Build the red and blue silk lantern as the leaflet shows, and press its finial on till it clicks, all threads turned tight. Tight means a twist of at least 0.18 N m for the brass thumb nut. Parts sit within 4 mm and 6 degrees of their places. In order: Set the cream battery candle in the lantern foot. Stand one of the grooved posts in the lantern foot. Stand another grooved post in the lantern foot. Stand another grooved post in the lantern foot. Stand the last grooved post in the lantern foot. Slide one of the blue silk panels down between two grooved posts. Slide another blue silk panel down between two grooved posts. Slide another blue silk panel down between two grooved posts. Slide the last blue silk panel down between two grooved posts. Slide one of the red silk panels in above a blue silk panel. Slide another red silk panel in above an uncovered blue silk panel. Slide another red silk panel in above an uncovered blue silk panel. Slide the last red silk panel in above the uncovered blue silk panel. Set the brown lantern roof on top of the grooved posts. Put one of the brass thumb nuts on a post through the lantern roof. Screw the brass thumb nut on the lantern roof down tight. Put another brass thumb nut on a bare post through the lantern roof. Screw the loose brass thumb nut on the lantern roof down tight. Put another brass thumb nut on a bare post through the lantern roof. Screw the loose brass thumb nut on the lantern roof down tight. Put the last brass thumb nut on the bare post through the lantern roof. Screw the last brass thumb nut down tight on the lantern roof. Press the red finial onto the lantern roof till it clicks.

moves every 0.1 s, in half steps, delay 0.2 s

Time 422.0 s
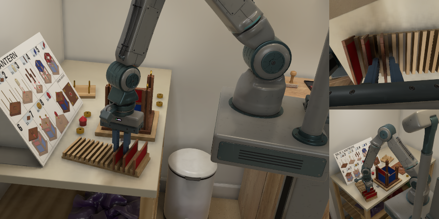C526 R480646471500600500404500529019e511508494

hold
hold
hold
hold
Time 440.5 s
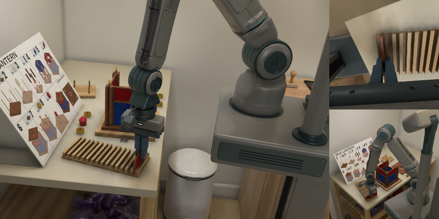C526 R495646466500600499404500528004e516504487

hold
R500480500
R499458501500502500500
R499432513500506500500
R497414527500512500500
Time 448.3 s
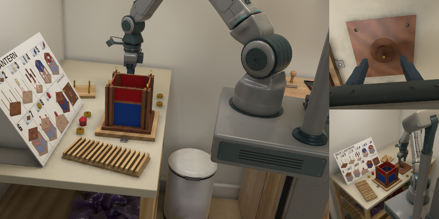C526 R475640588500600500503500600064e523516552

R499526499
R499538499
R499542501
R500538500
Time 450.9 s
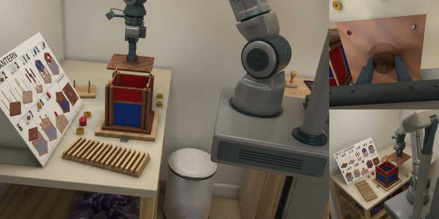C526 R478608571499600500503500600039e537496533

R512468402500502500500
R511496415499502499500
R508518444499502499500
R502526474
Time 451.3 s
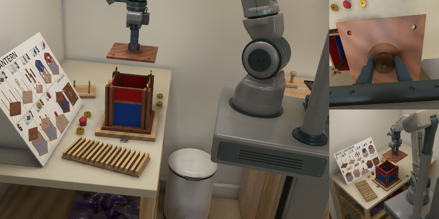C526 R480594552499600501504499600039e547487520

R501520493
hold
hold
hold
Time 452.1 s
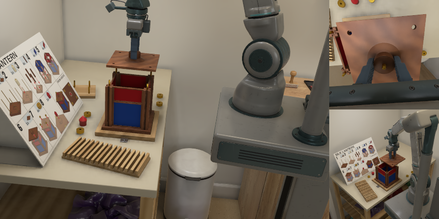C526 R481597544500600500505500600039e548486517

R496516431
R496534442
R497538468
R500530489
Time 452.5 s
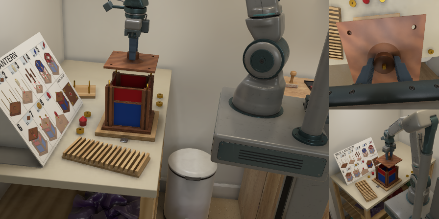C526 R481596532500600501505499600039e550485513

R501516499
hold
hold
hold
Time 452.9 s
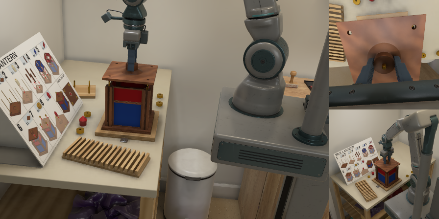C526 R481603528500600500505500600039e546486513

hold
R501502501
R501504501
R500508503500502500500
R499510501
R500510500
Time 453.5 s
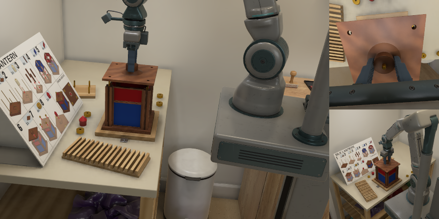C526 R481603528500600500505500600039e546487514

R501510499
R503510500
R500512500
R500512500500500500500
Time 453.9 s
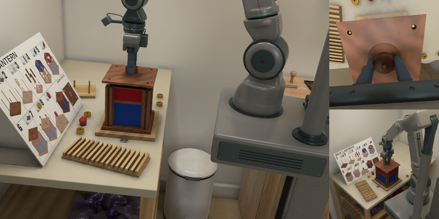C526 R481606528500600500506500600039e544487514

R500510500
R500512500
R500498500
R501496501497500500500
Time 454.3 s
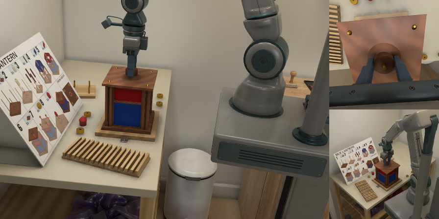C526 R481607528499600501506499600039e543488514

hold
hold
R500498500
hold
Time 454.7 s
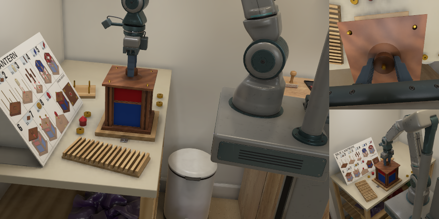C526 R481608528499600501506499600039e543488515

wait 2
R497498500
R499500499
R500500497
R503500497
R504498498
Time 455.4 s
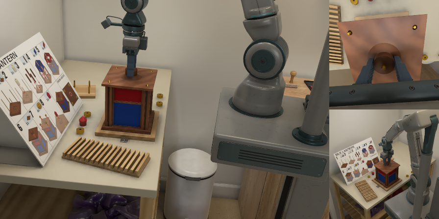C526 R481608528500600501506499600039e543488515

R504498501
R503498503
R502500504
R499500504
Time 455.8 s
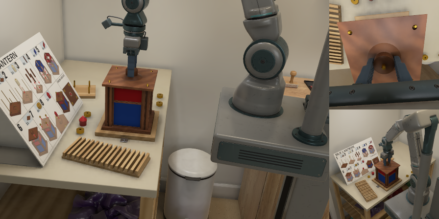C526 R481608528499600501505499600039e543488514

hold
R497500500
R499504499
R501508499
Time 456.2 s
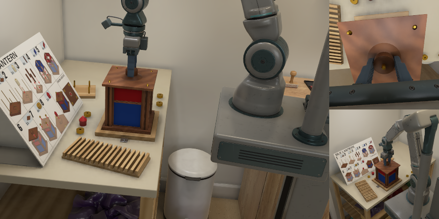C526 R481608528500600500505500600039e543488515

hold
hold
R500502500
hold
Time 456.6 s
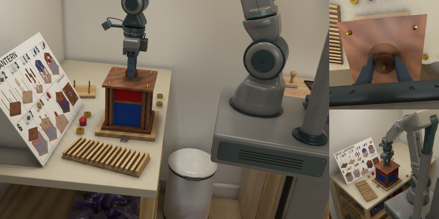C526 R481609528499600500506500600039e542488515

R500502500500500500514
hold
hold
hold
hold
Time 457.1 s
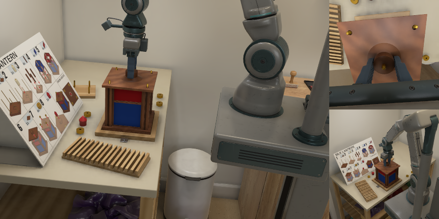C526 R481609528499600500506500600039e542488515

hold
hold
hold
R501484501
R503464503500498500500
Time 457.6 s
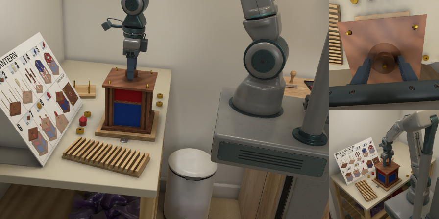C526 R481609528499600500506500600053e542488515

R508446512500490500500
R517444526500478500497
R532470554500458500500
R546502577501440499500
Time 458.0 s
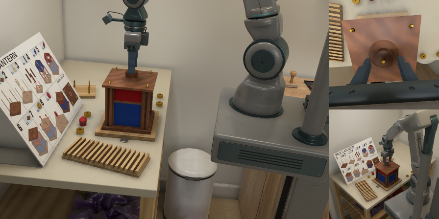C526 R482602529499600500503500600053e547486514

R553526590501430499500
R556538590500426500500
R553550584499430499500
R547564579501436499497
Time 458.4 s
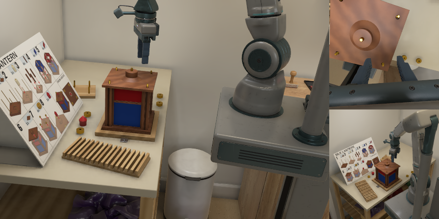C526 R490601544499600500464499593050e552485517

R539586566501446499500
R533602552500456500500
R527608544500462500500
R524608539503468500500
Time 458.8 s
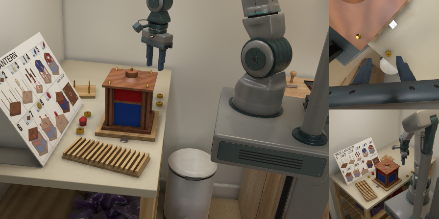C526 R499612559500600500429500570047e549489530

R521598530503476500500
R515584522500482500500
R506560514500490500500
R503540506501496501500
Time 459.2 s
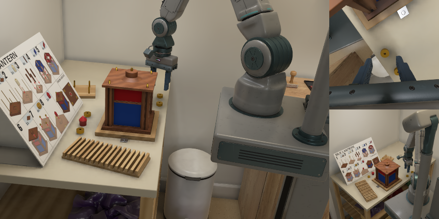C526 R505637569500600500412500547047e540501547

R500518500
hold
R500500500500500500500
R500500500
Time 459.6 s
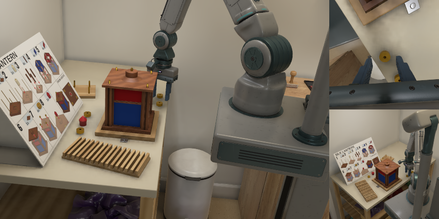C526 R506647570500600500410500543047e536507552

R500502500
R499514501
R499528501
R499534501
R500532500
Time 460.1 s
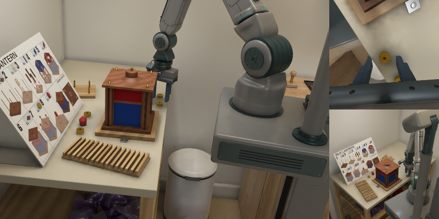C526 R506649571500600500410500543047e535508553

R500518500
R500506500
hold
R500500500500500500460
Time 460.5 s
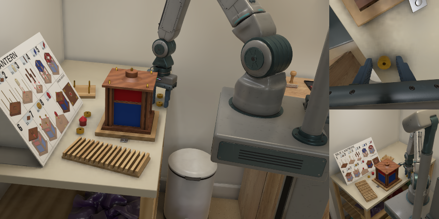C526 R506654571500600500410500543047e531513555

R500500500500500500460
R500500500500500500470
hold
hold
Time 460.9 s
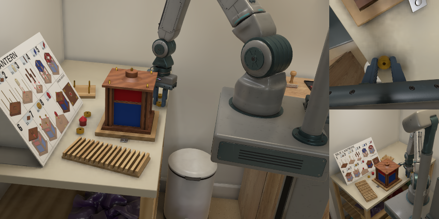C526 R506654571500600500410500543024e531513555

hold
R500484497500498500500
R498464496500494500500
R497440489500488500500
R495420482500480500500
R490402472500470500500
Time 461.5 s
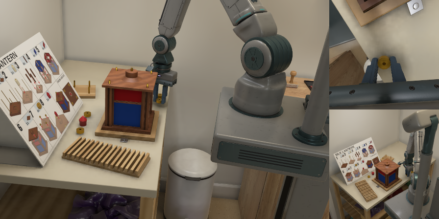C526 R506649570500600500408500540024e533510554

R489390465499460499500
R488386459499454499500
R486388457500452500500
R482390451500446500500
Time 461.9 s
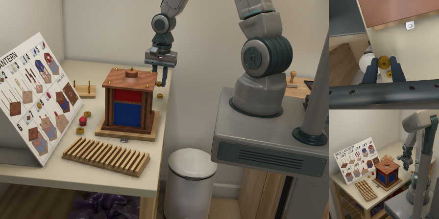C526 R504631565500600500402500521024e545497544

R481396447499440499500
R479414440499434499500
R478440439497432500500
R479482446497440500500
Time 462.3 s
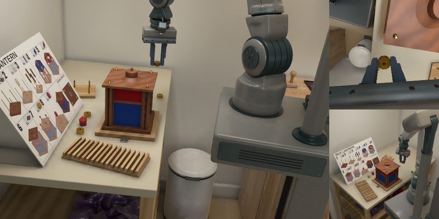C526 R501607555500600500402500481024e558487530

R484518458499452499500
R491534478500472500500
R497532492
R501520499
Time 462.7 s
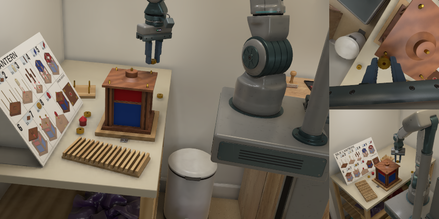C526 R497603542501600500421501439024e560485525

hold
hold
hold
R499502501
R499504501
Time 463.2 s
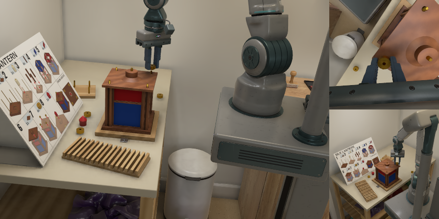C526 R497606542500600500422500438024e557486527

R499508501
R500510500
R500512500
R500512500
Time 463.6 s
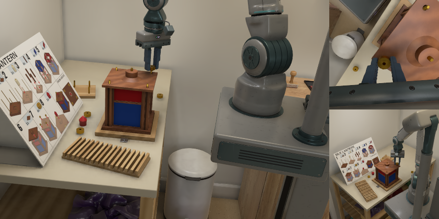C526 R496608542500600500422500438024e557486528

R500512500
R500508500
R500500500
hold
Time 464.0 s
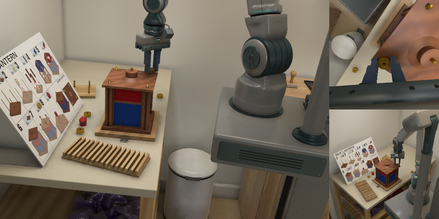C526 R496610542500600500421500438023e555487529

hold
hold
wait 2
R500500500500550500500
R500500500500600500500
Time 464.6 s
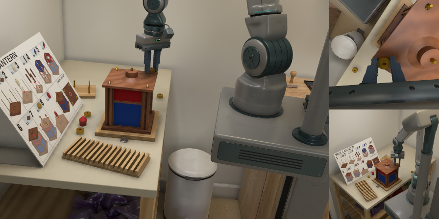C526 R496610542500600500421500438023e555487529

R500500500500620500500
R500500500500620500500
R500500500500622500500
R500500500500622500500
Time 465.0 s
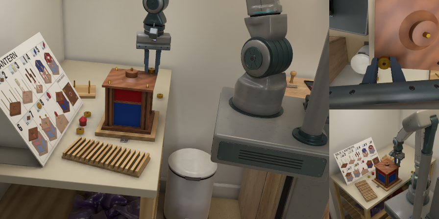C526 R496610542500600499400500502023e554487526

R500500500500622500500
R500500500500622500500
R500500500501622499500
R500500500501622499500
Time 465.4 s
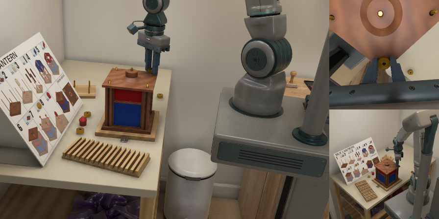C526 R496610542500600499439500579023e552486522

R500500500500622500500
R500500500500622500500
R500500500500622500500
R500500500500622500500
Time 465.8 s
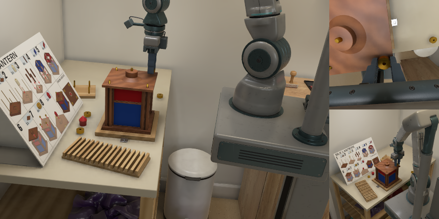C526 R497610542500600500524500597023e550486519

R500500500500622500500
R500500500500622500500
R500500500501622499500
R500500500501622499500
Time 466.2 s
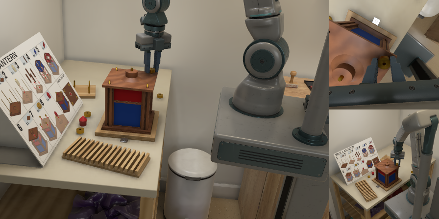C526 R496610542500600500586500552023e549486515

R501500501500622500500
R501500501500622500500
R501500501501622499500
R501500501501622499500
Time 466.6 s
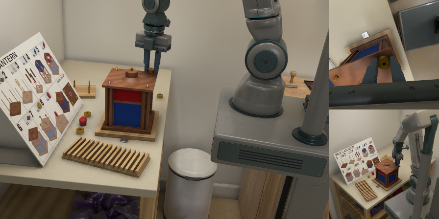C526 R496610542500600500589500455023e547486512

R501500501500622500500
R501500501500606500511e494502492
R500500500500522500500
R500500500500432500500
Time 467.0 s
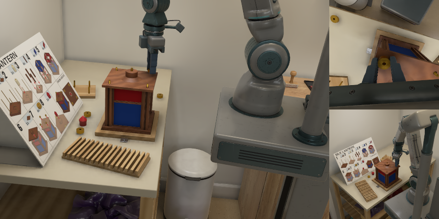C526 R496610542500600500521499402024e545486508

R500500500500386500500
R500500500500378500500
R500500500500378500500
R500500500500378500500
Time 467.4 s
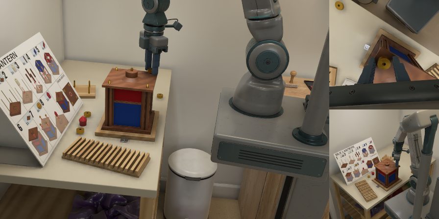C526 R496610542501600500563499422034e546486510

R500500500500378500500
R500500500500378500500
R500500500500378500500
R500500500500378500500
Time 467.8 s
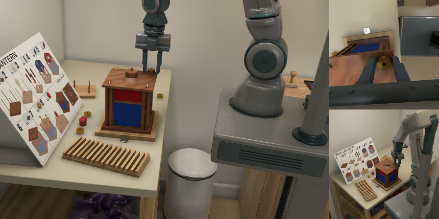C526 R496610542500600500600500501034e548486513

R500500500499378499500
R500500500499378499500
R500500500500378500500
R500500500500378500500
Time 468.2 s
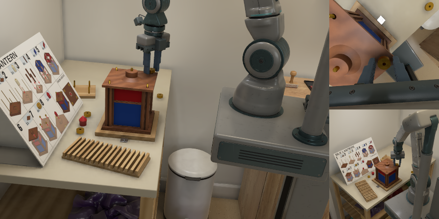C526 R496610542500600500570500572034e549486516

R500500500500380500500
R500500500500380500500
R500500500500378500500
R500500500500378500500
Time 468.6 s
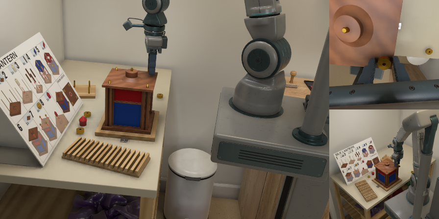C526 R496610542500600500477500597034e551486519

R501500501500378500500
R500500500500378500500
R500500500500378500500e511504526
R500500500500378500500
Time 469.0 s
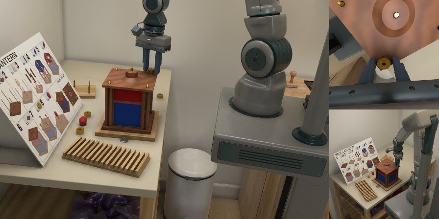C526 R497610542500600500410500543034e552486523

R501500501500378500500
R500500500500386500500
R500500500500428500500
R500500500
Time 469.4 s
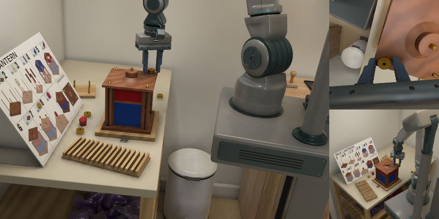C526 R497610542500600500410500456034e555487528

R501500499500496500500
hold
hold
R500500500500550500466
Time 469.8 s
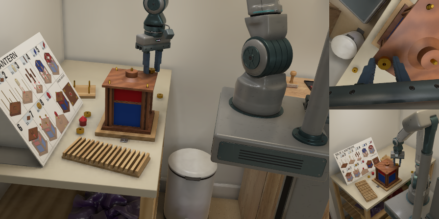C526 R497610542500600500422500438034e555487530

R500500500500600500500
R499500499500622500500
R500500500500622500500
R500500500500622500500
